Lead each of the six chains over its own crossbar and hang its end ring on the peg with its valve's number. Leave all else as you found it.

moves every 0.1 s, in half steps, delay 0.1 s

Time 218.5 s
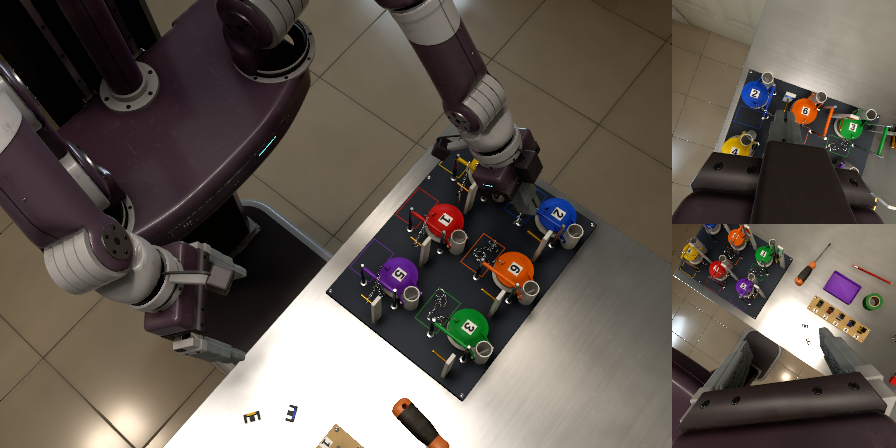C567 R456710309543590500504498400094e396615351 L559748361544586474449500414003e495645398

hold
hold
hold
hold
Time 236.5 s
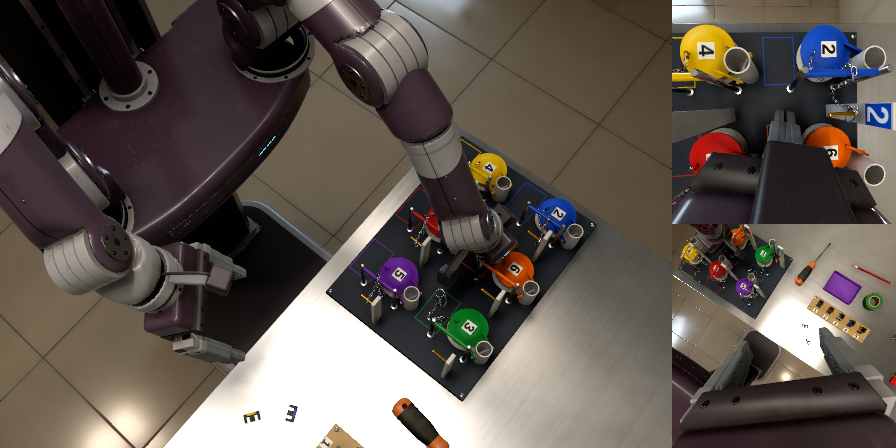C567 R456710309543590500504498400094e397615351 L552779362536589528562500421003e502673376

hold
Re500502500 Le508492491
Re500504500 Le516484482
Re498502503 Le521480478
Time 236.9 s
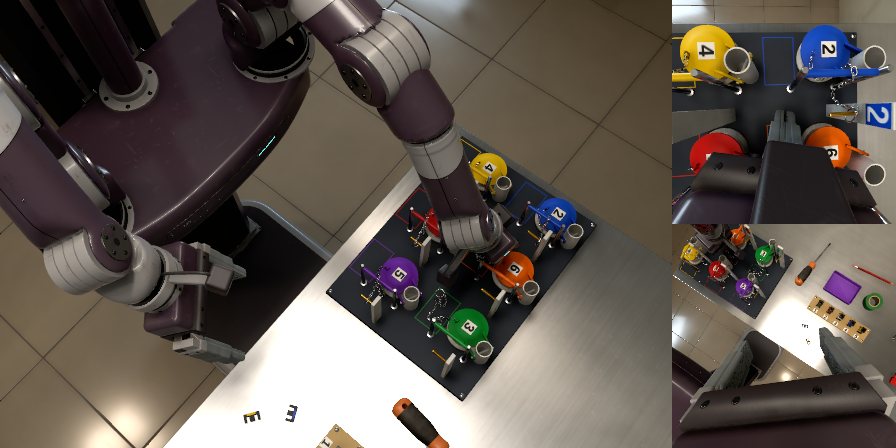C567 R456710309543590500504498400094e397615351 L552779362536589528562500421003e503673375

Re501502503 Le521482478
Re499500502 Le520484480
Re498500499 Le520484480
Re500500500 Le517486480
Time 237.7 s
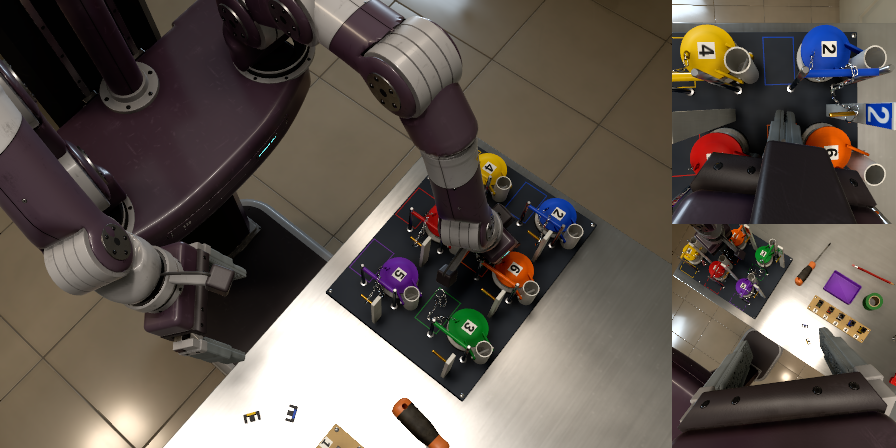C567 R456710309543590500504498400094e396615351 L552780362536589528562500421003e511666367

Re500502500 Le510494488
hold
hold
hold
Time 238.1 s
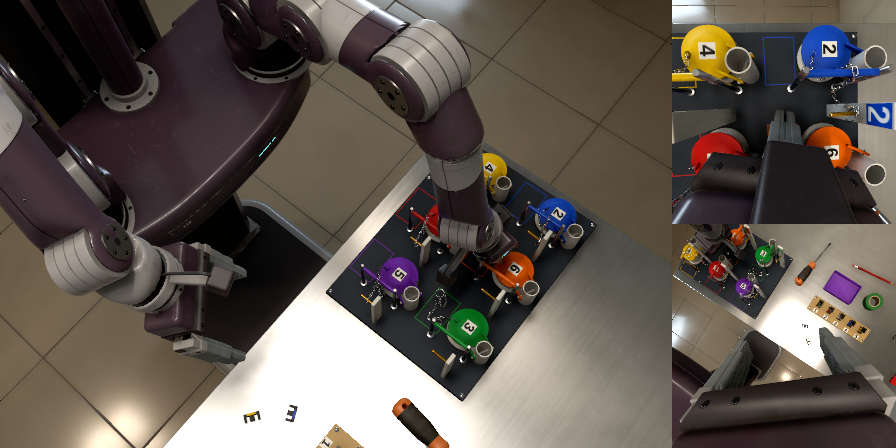C567 R456710309543590500504498400094e396616351 L552779362536589528562500421003e513664365

L497494501
L495488497
L493480493500504500500
L489472491499506502500
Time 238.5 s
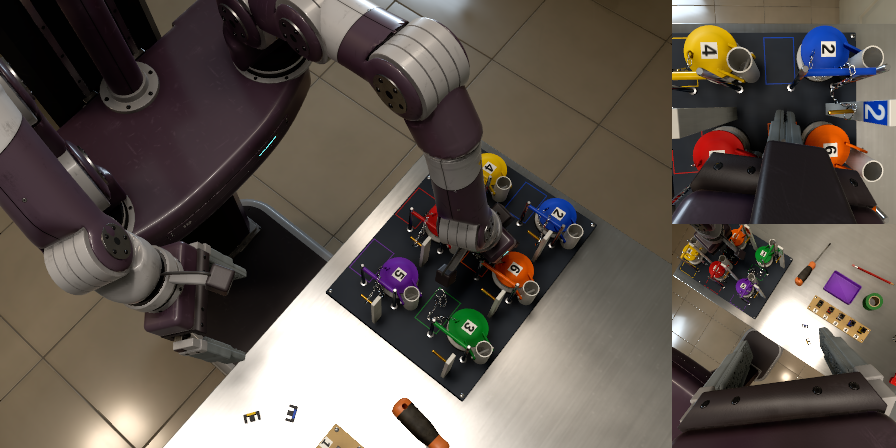C567 R456710309543590500504498400094e396616352 L552778362536589528562500421003e512664365

L490466489500510507500
L493466488500516512500
L496470491498522518500
L501476491498524522500
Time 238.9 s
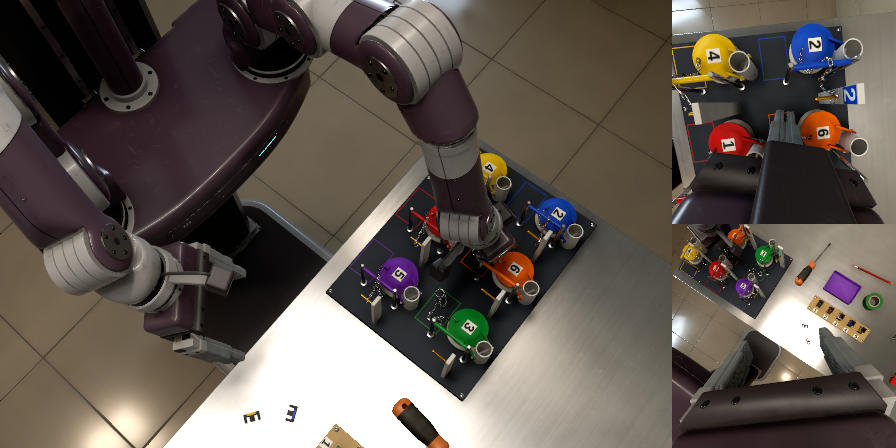C567 R456710309543590500504498400094e396616351 L550772359533591524553503416003e510658366

L503480492495528526500
L505482492494530525500
L505482492490530522500
L505482492489532521500
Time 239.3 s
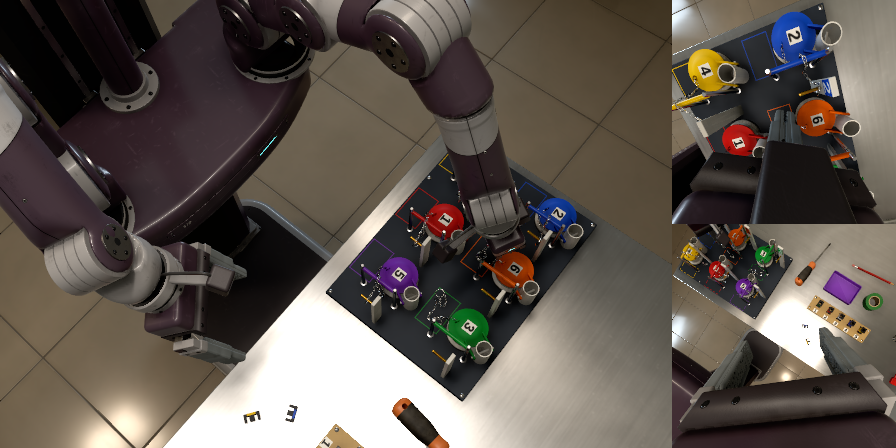C567 R457710309543590500504498400094e396615351 L551768357521596516534508406003e512653371

L504482493490532520500
L504482490489532517500
L502482489487534513500
L502480489486534507500
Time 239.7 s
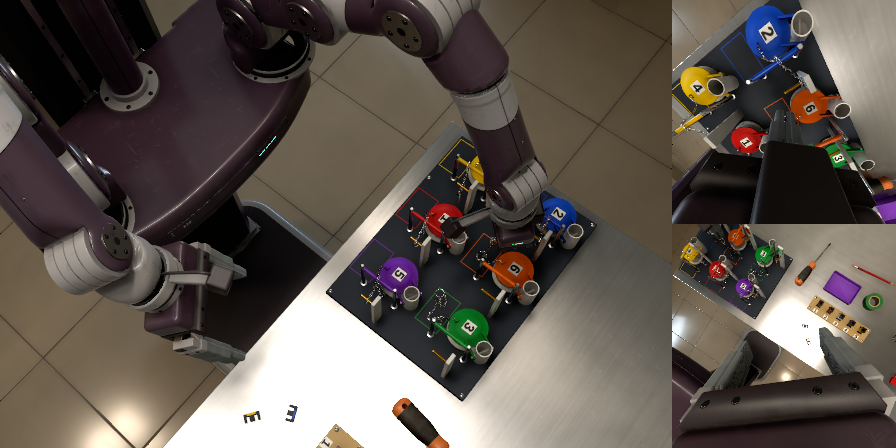C567 R456710309543590500504498400094e396616352 L552764355510599505511503401003e514651376

L500478488486532500500
L499476487487532491500
L497476486488532485500
L496474483489530481500
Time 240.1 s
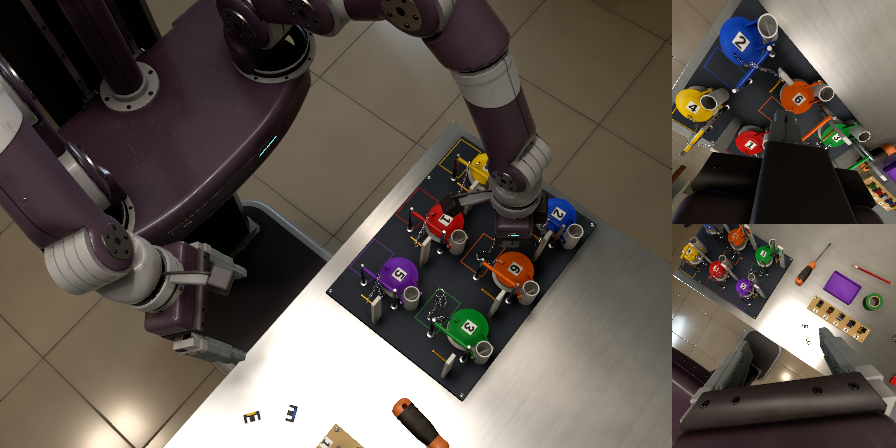C567 R457710309543590500504498400094e396616351 L552760352512599492487494401003e514647380

L496474483489530476500
L495476485491528477500
L496480488493524481500
L496482491494520484500
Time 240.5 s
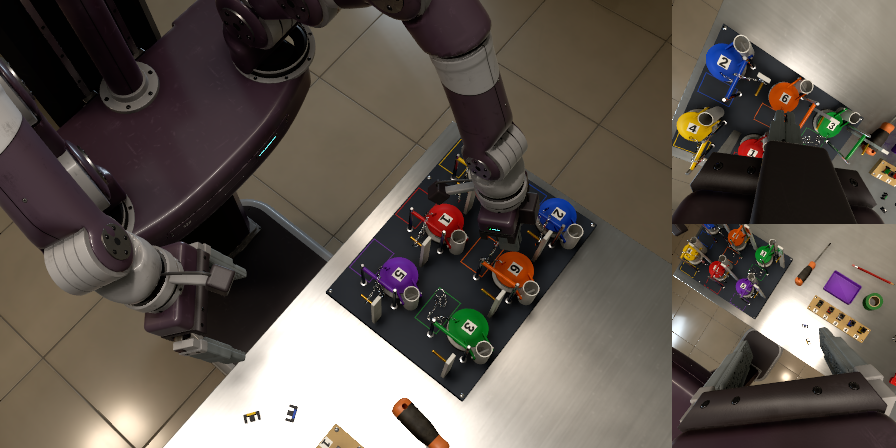C567 R456710309543590500504498400094e396615351 L552755349525595481466491407003e509641381

L498484489494518484500
Re501500498 L496482488495520482500e481494507
Re500498500 L494478487495522478500e475494510
L491476485493524474500
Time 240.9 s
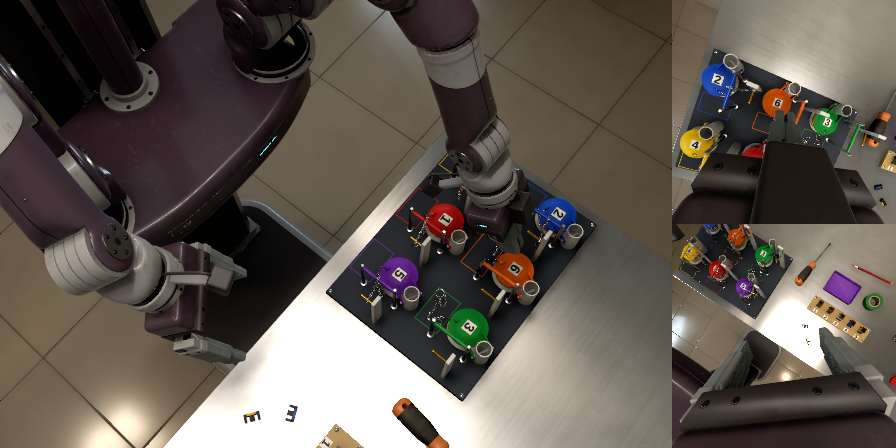C567 R457710309543590500504498400094e396615351 L552752346533591473451492413003e507639382

L489476484492524471500
L485480479491524473500
L478486474487520475500
L471494474487516480500
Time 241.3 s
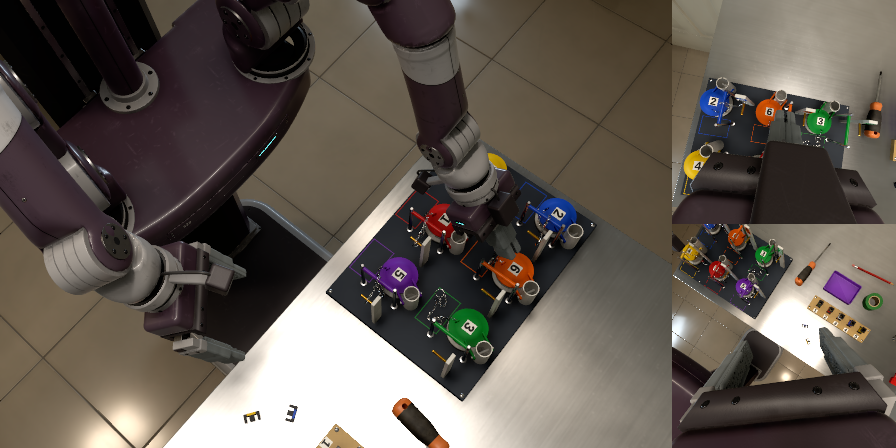C567 R456710309543590500504498400094e396615351 L549747342545581462436499423003e502638383

L466508478488512485500
L466522483492510490500
L468532487494508494500
L471532489497508498500
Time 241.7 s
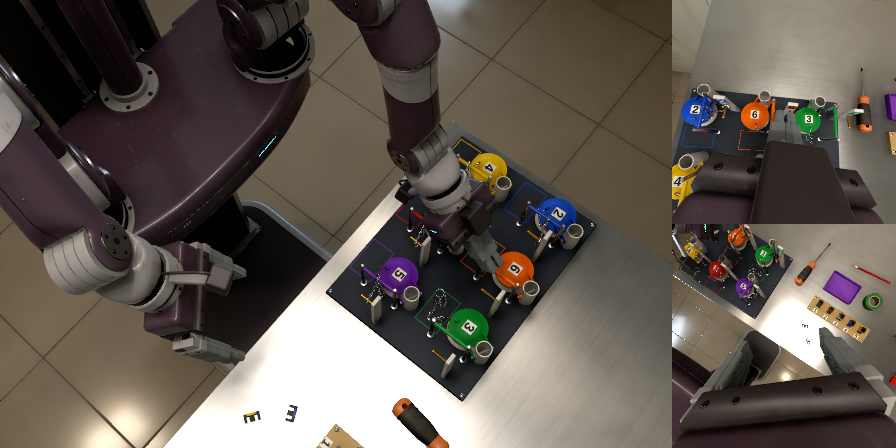C567 R456710309543590500504498400094e396615351 L542750337549573452430501429003e501641379

L475528487500508500500
L480520487500508500500
L484512485500506500500
L486506489500504500500
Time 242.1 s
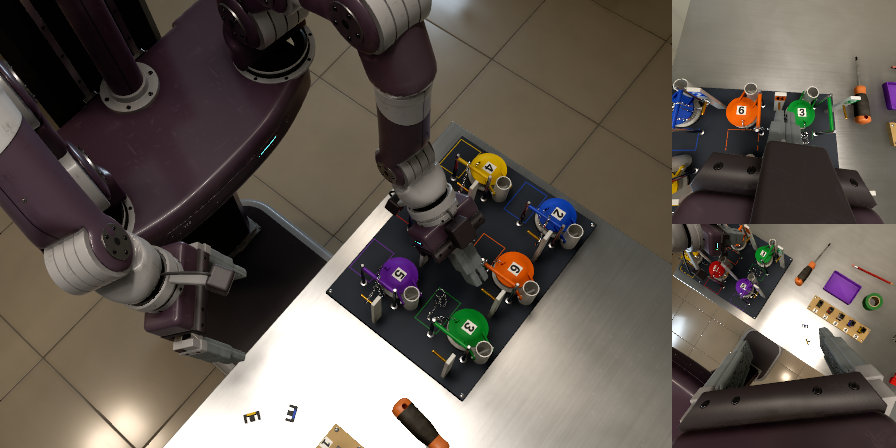C567 R456710309543590500504498400094e396615351 L538756334547572449426501433003e501646374

L490502494
L495500497499502502500
hold
hold
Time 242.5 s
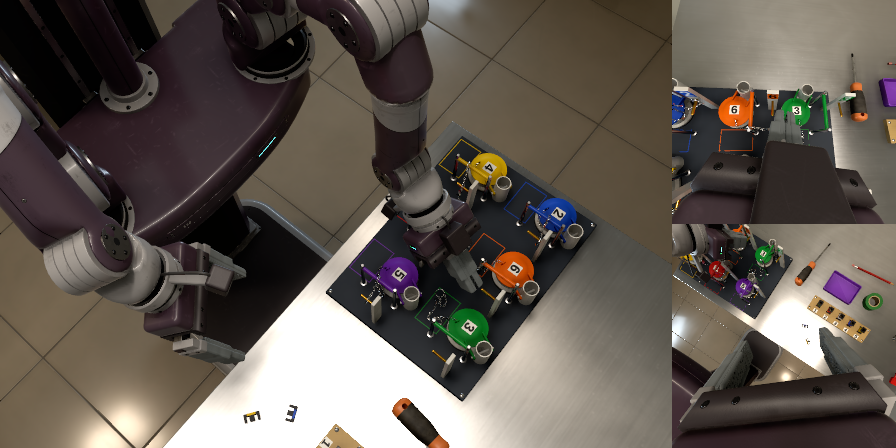C567 R456710309543590500504498400094e396615351 L536757333545573448425500434003e501647373

hold
hold
hold
hold
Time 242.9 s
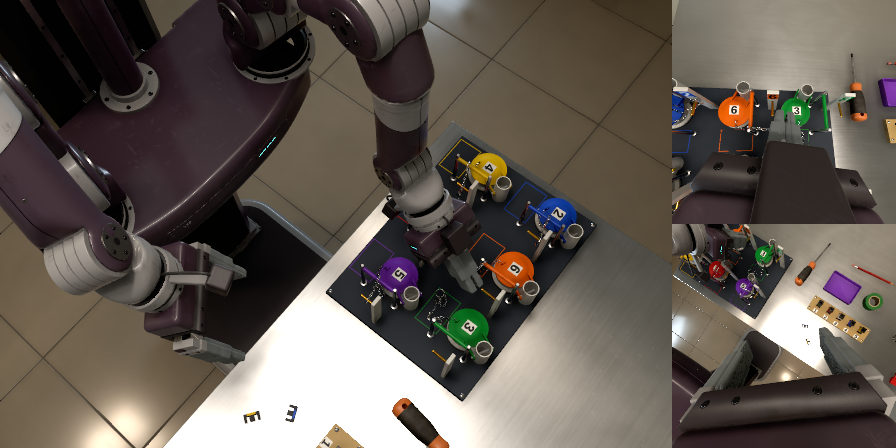C567 R456710309543590500504498400094e396615351 L536757333545573448425500434003e501647373

hold
hold
hold
Re500498500 Le493504507
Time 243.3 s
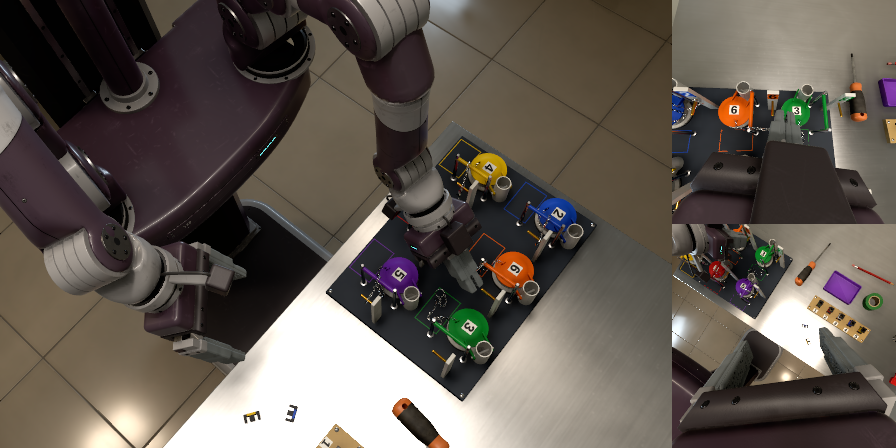C567 R456710309543590500504498400094e396615351 L536757333545573448425500434003e501647373

Re500496500 Le485506516
Re503498499 Le481506519
Re503500499 Le480506520
Re502500501 Le479508522
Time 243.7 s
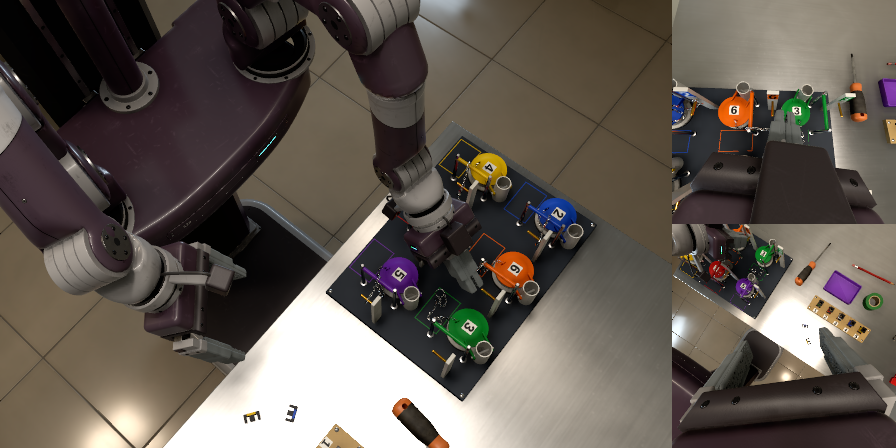C567 R456710309543590500504498400094e396615351 L536757333545573448425500434003e499648375

Re502500501 Le478510524
L502494504502498501500
L508486510505496503500
L520474517509494508500
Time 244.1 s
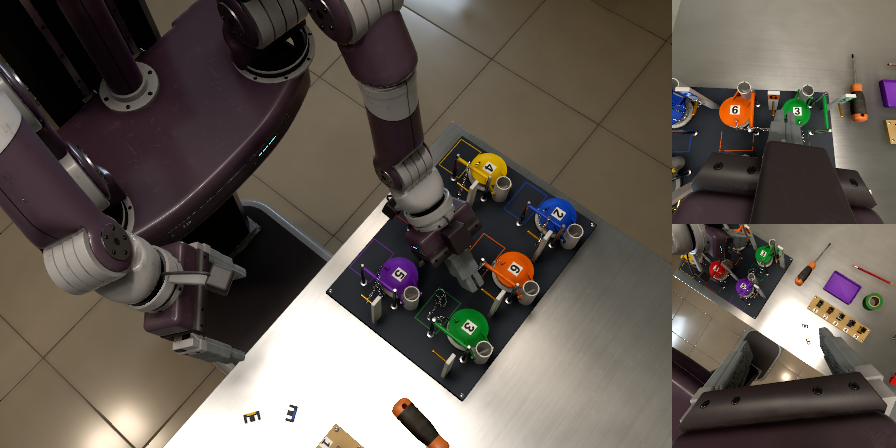C567 R456710309543590500504498400094e396615351 L537756333545573449426500433003e495649380

L530464524515490514500
L536464533521488518500
L538470536525490523500
Re502500501 L536490544527496524500e508502529
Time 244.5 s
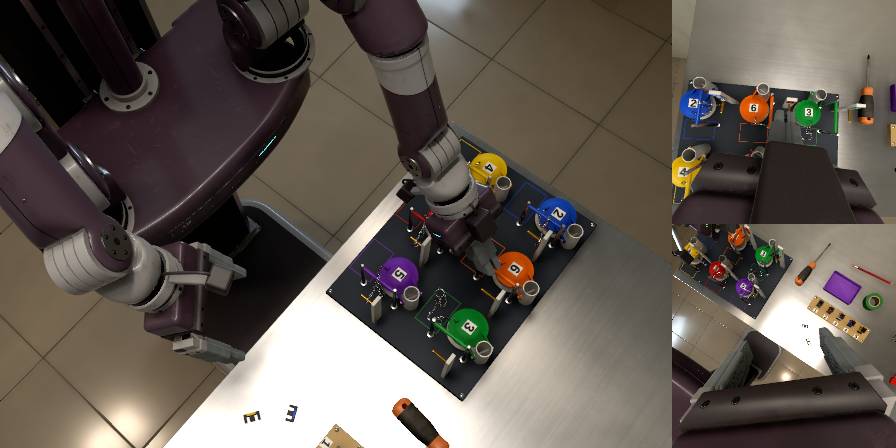C567 R456710309543590500504498400094e396615351 L543749338540583461430500428003e495642384

L531512551527502524500e519520522
L523534550523506524500e539528506
L516550541519510522500
L513556527516514515500
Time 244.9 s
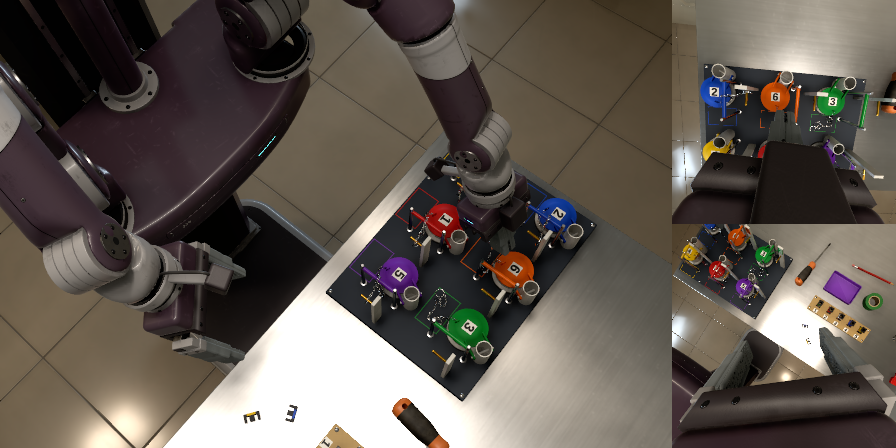C567 R456710309543590500504498400094e396615351 L549753348523594477429500430003e499645388

L511556519512516510500
L508548517508518505500
L505542518505518503500
L500538522503516502500
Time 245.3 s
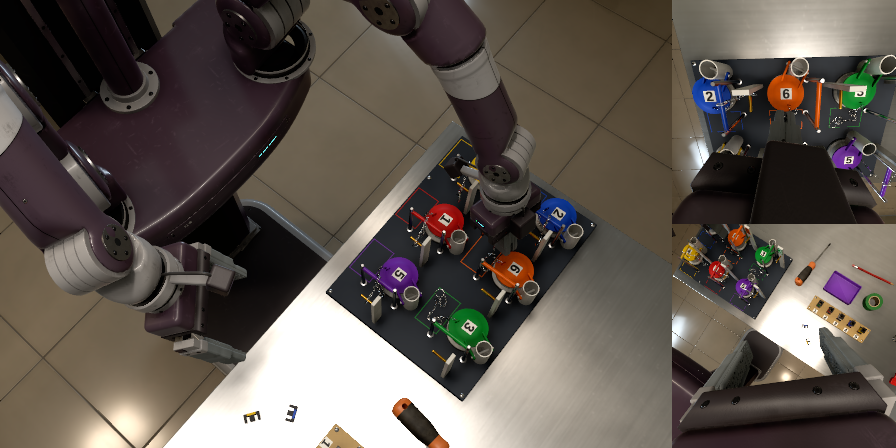C567 R457710309543590500504498400094e396615351 L551765352514598483420500439003e508653386

L494536525503516502500
L488532526502514501500
L486530526502510501500
L484528525
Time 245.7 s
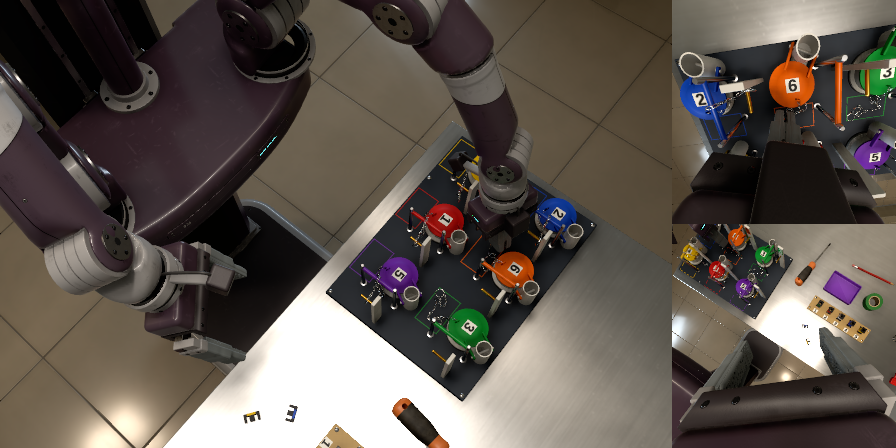C567 R457710309543590500504498400094e396615351 L550773357510598483414500448003e511659386

L484526525501502498500
L487520520
L490514515500500500511
L495506508
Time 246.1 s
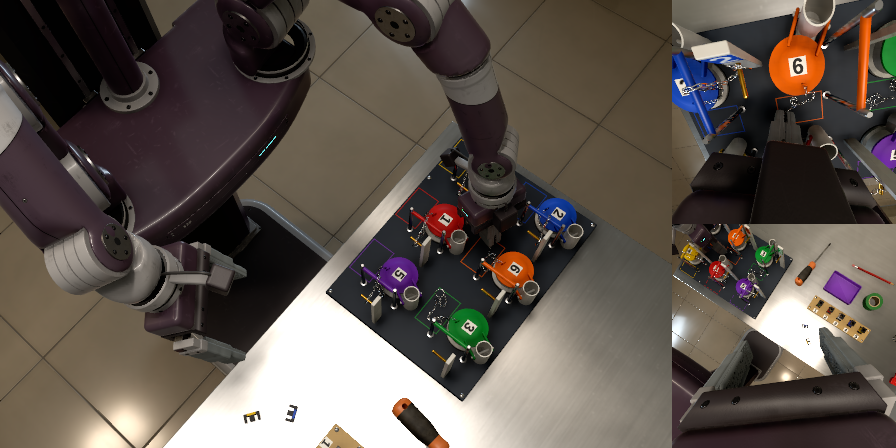C567 R456710309543590500504498400094e396615351 L548778361510598484414501450003e512662388

hold
L499498502
hold
hold
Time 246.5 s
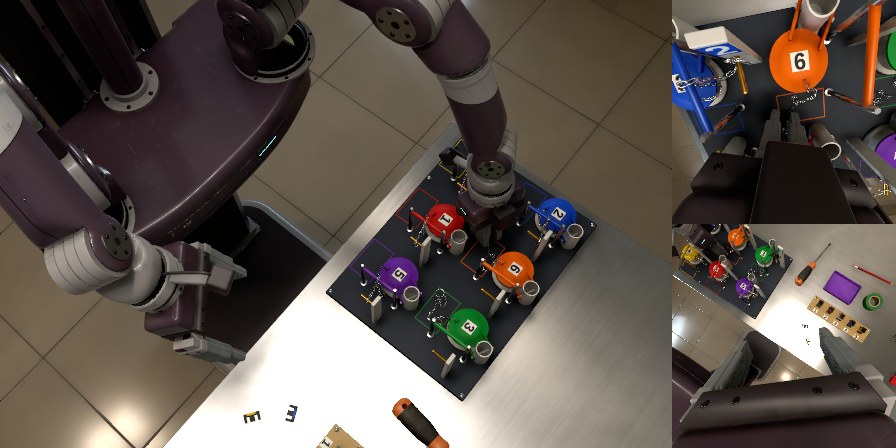C567 R457710309543590500504498400094e396615351 L548779362510598484414500450014e512662388

L497494501
L498488499
L500478496502494501500
L503470492502488504500
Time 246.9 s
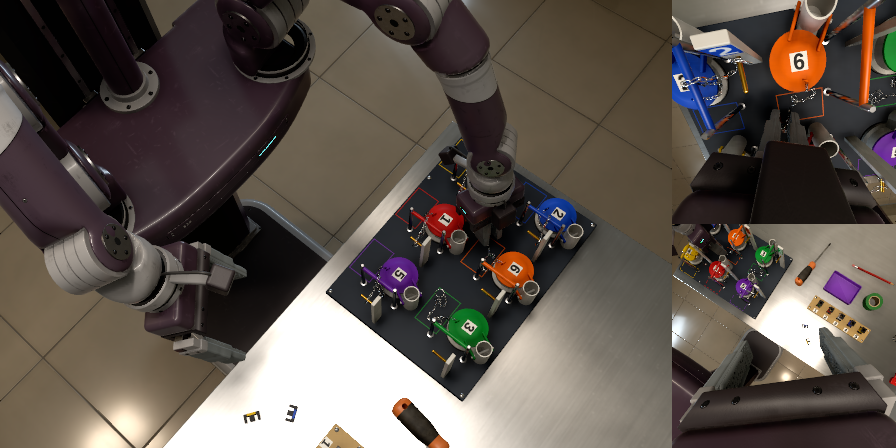C567 R456710309543590500504498400094e396615351 L547777361510598484414500449014e512661389

L505468489506478506500
L508470484507470507500
L509472482508468505500
L509472482507468504500
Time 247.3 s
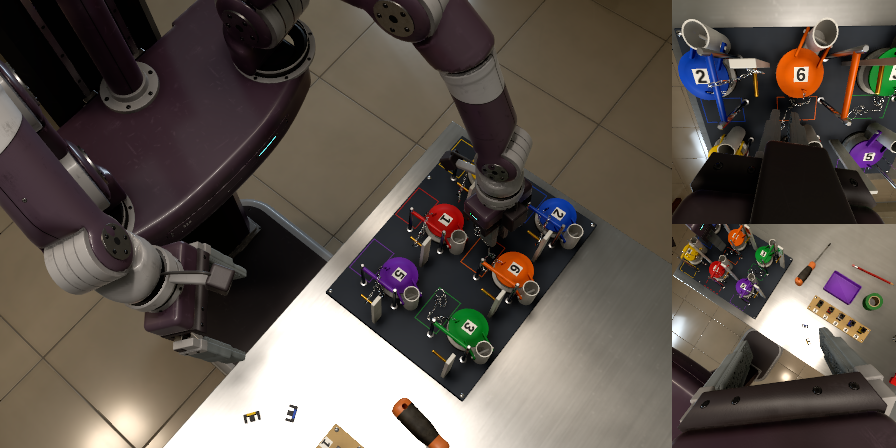C567 R456710309543590500504498400094e396615351 L549771359508599489424499435014e512657386

L506478487505474503500
L503486492503484502500
L500492496502492501500
hold
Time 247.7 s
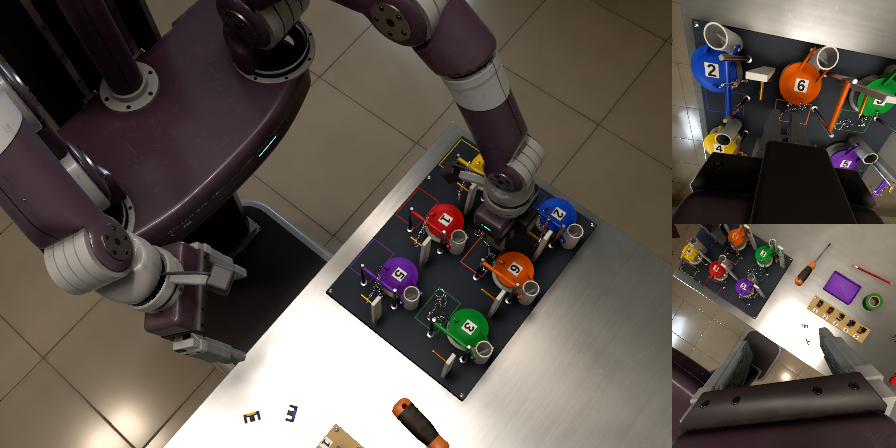C567 R456710309543590500504498400094e396615351 L550767356507600494435500424014e511655384

hold
hold
L497502505499504497500
L493506507496506495500
L489510510488510492500
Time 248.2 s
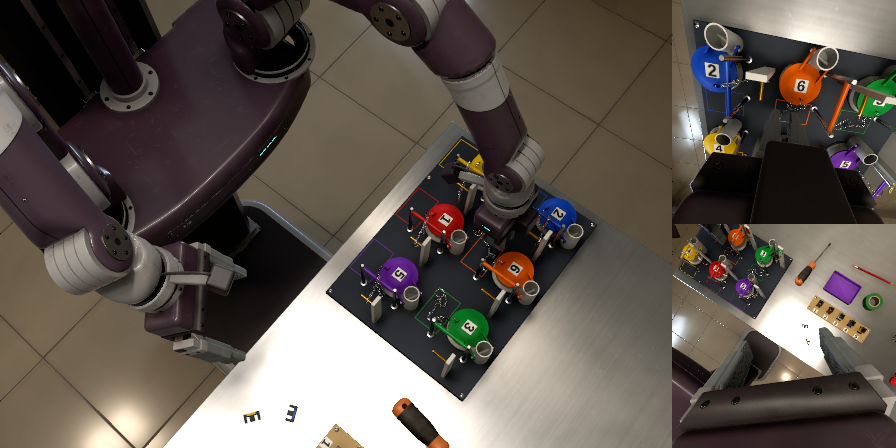C567 R457710309543590500504498400094e396615351 L550768356508599494434501424014e511655383

L484514514483514489500
L485518516484516485500
L486520517486516484500
L489522514490514486500
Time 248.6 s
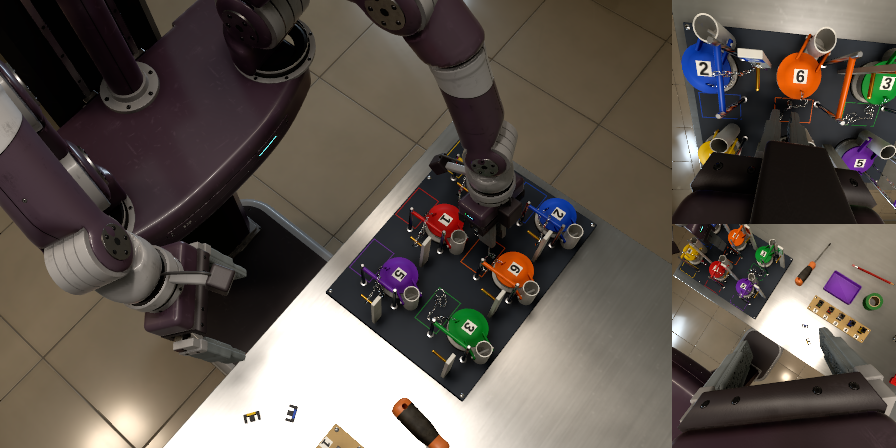C567 R456710309543590500504498400094e396615351 L548771359515597482427499431014e509655387

L493522507492510490500
L496516502
L500510500
L500506500
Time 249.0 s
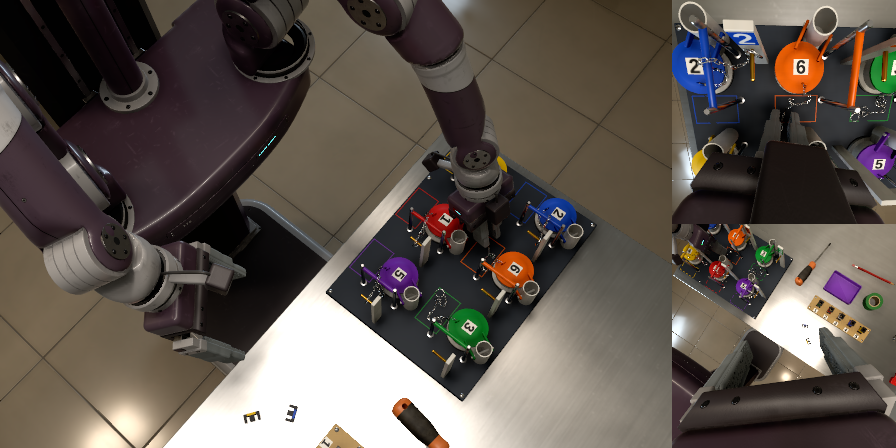C567 R456710309543590500504498400094e396615351 L547776360520595477423500436014e504661392

hold
hold
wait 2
L500504500
L501510498498500499500
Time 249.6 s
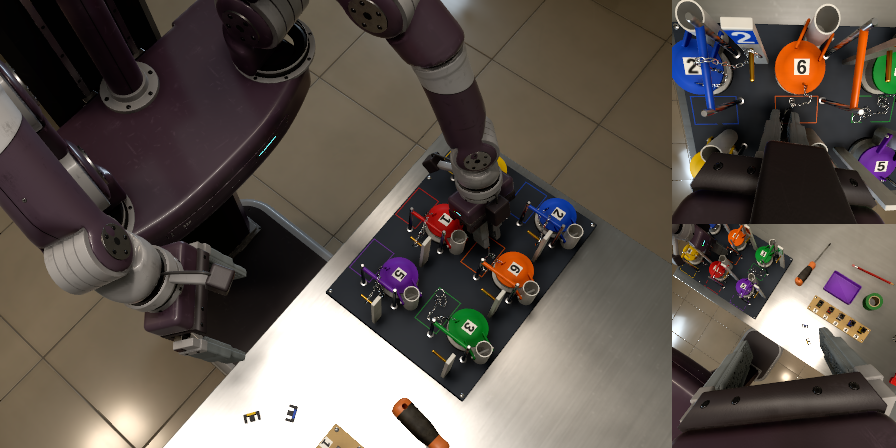C567 R456710309543590500504498400094e396615351 L547776360520595477423500436014e504662392

L501512498
L501508498
L498506499
L499506497
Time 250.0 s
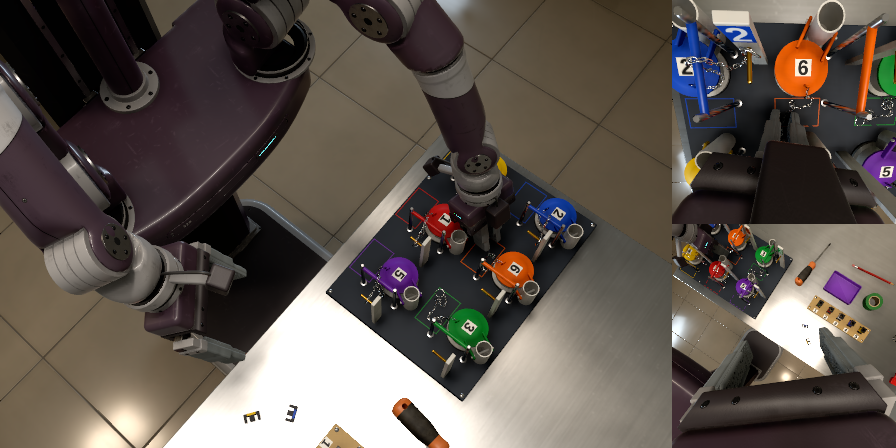C567 R456710309543590500504498400094e396615351 L547779360520595476423500436014e505665392

L500504500
L500502500
hold
hold
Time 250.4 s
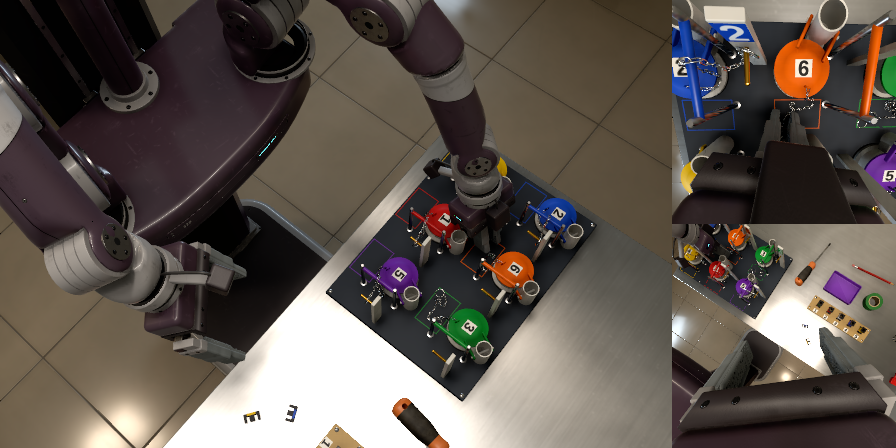C567 R456710309543590500504498400094e396615351 L547780359520595476423500436014e505666392

hold
L499500502500500500486
hold
hold
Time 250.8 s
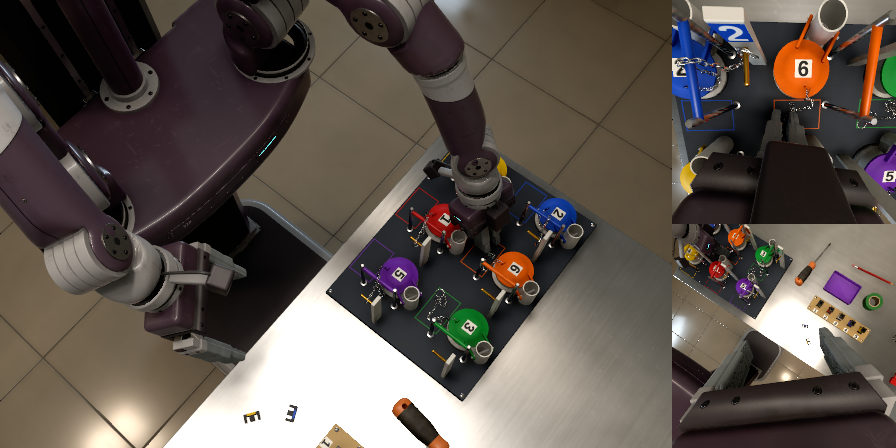C567 R456710309543590500504498400094e396615351 L547780359520595476423500436002e505666392

hold
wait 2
L496494502
L496490502
L495478504
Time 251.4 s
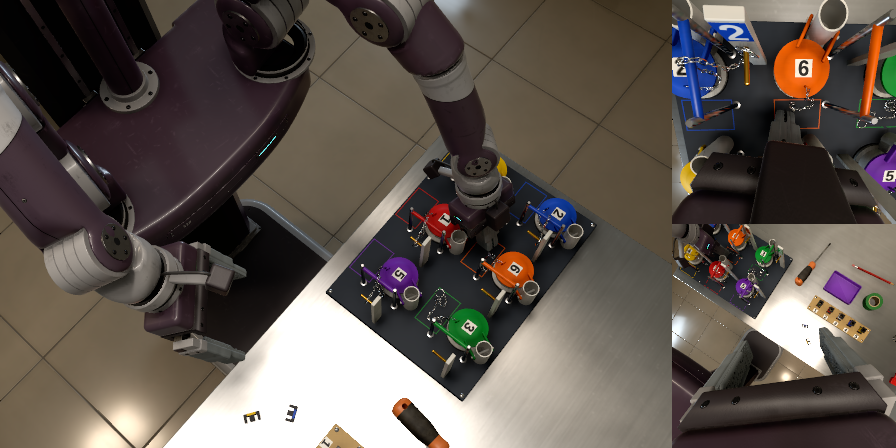C567 R456710309543590500504498400094e396615351 L547780359520595476423500436002e505666392

L496466502503498502500
L499456497507496507500
L500452488510494514500
L505450477515492517500
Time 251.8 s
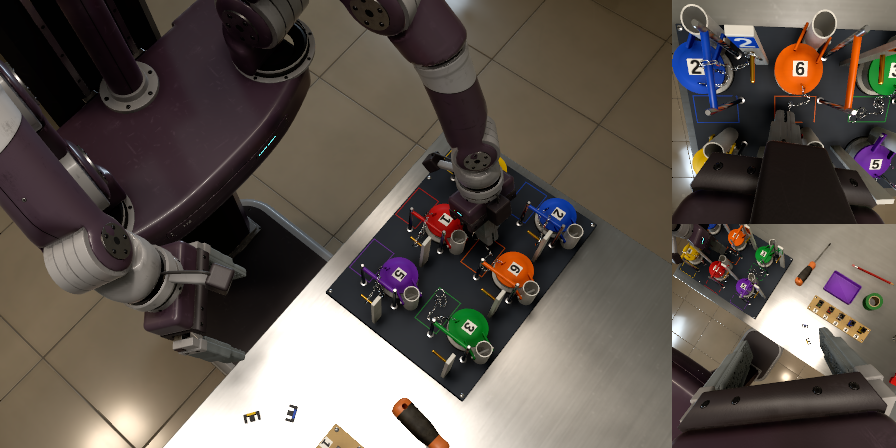C567 R456710309543590500504497400094e396615351 L547773359519596478424500435002e506659390

L509450470518490516500
L512448467515490510500
L512442467507490500500
L509438468495490490500
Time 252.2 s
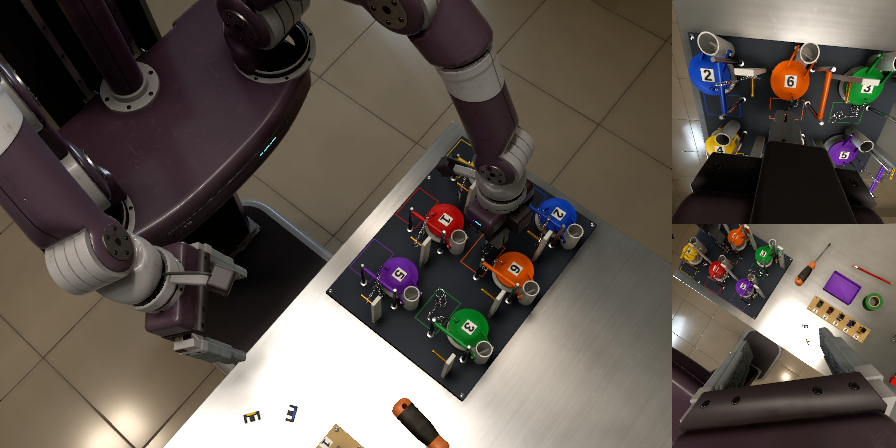C567 R457710309543590500504498400094e396615351 L548763354510599490429500430002e510650383

L504436467484492480500
L502438468479494477500
L498442466476496478500
L489452465478500479500
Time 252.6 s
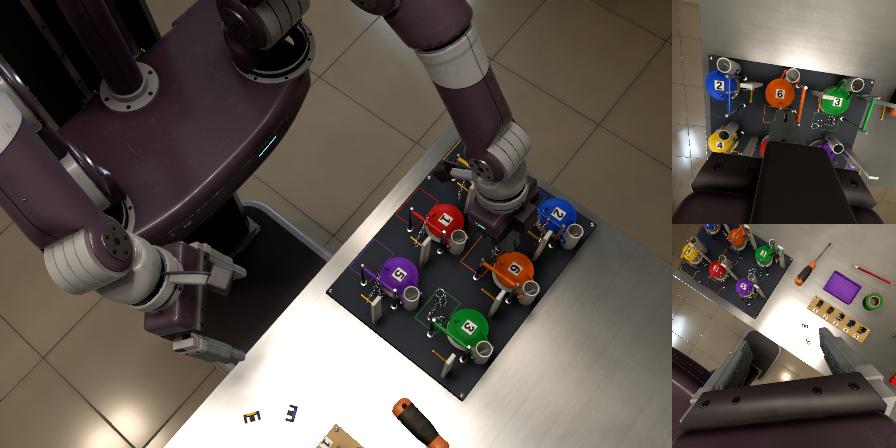C567 R456710309543590500504498400094e396615351 L550750347522596483433502425002e502642385

L480464464481504481500
L471480467485508486500
L465494473489510491500e483492494
Re502496497 L461506482493510496500e493490486
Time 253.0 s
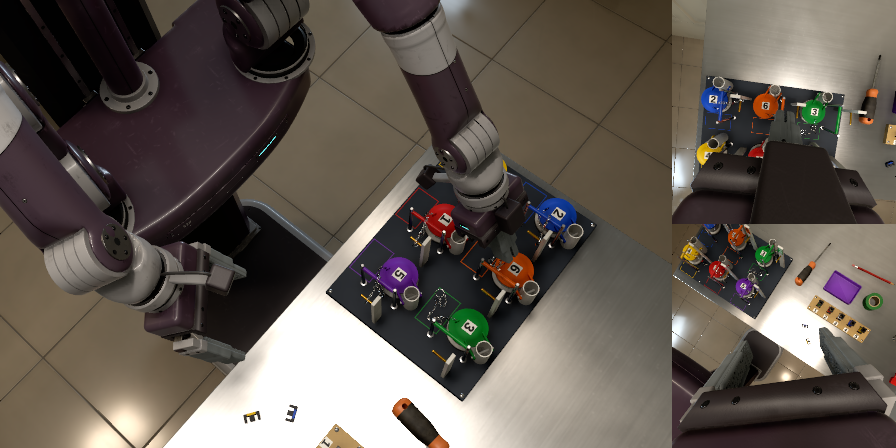C567 R456710309543590500504498400094e396615351 L547742339534589469432500427002e495637387

L461512487497510498500e495496485
L468516491e496504488
L477512495500504500500e496506491
L486510500e500506493
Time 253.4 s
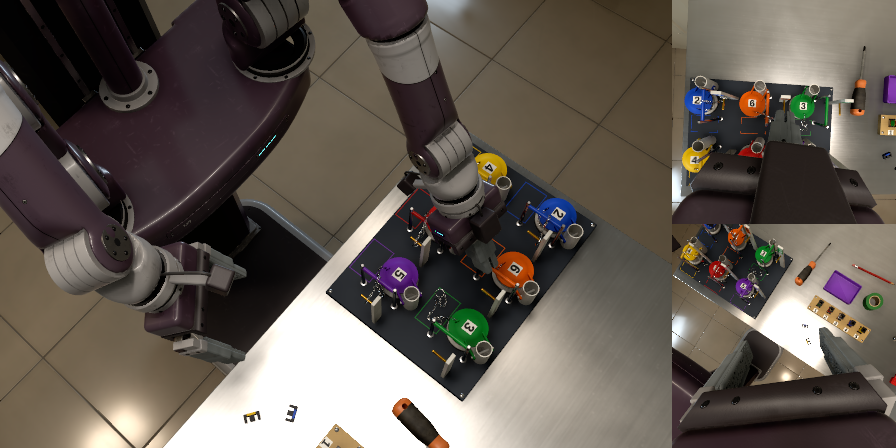C567 R456710309543590500504498400094e397614351 L540745336534587464427500431002e494637384

L493506500e502504497
L497504501e502504497
Le503502499
hold
